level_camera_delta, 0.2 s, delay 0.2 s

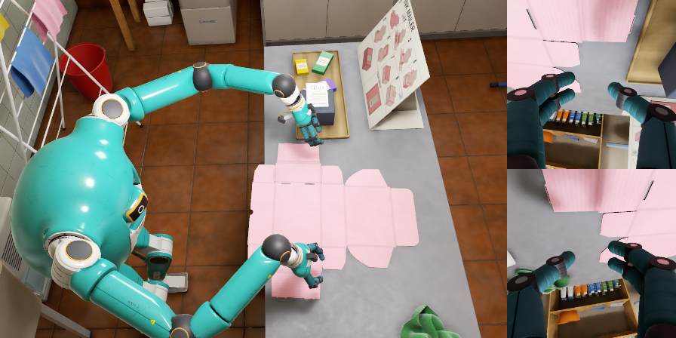R 88 1269 486, 47 87 12, -2 -13 99, 40, tips 0 -29 145, 12 28 147, -12 28 147. L 120 1266 945, 45 88 -15, 12 11 99, 40, tips 0 29 145, 12 -28 147, -12 -28 146. Base. Camera 1386, -6 84 54, 100 7 0

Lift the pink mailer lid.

R532545500500501501499t500499500i500500500m500500500 L533546500500500501499t500500501i500500500m500500501 B500500500
